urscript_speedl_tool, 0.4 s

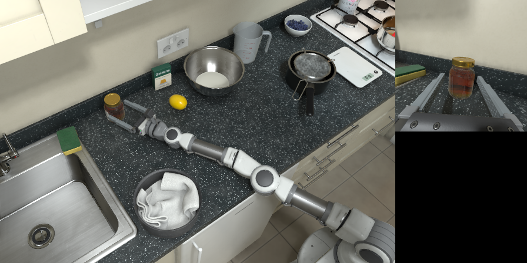R -244 1004 838, -85 4 52, 52 0 85, 79. Camera 1059, 4 80 60, 100 -5 0

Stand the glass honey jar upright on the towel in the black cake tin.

speedl(in_tool([-0.001, 0.001, 0.001, 0.00, 0.00, 0.00]), a=5)
rq_move(3)
